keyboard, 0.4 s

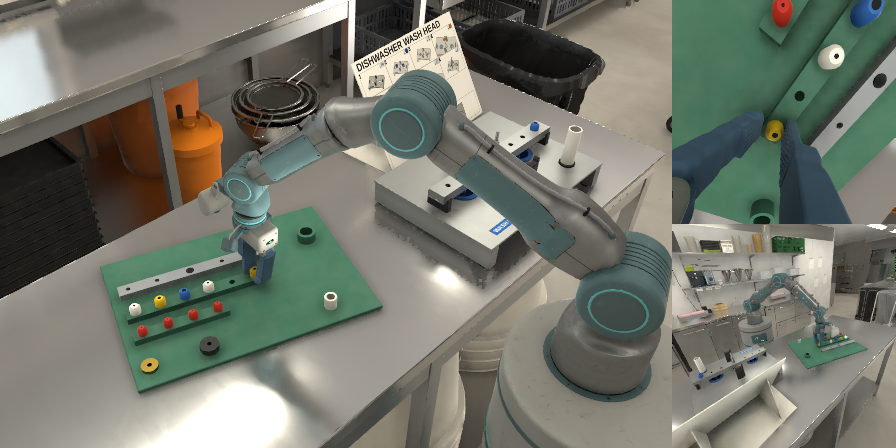R -171 1003 1053, -6 100 7, -69 -10 71, 27. Base. Camera 1041, 0 64 77, 100 -1 0

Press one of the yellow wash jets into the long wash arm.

> r3 w1 x27
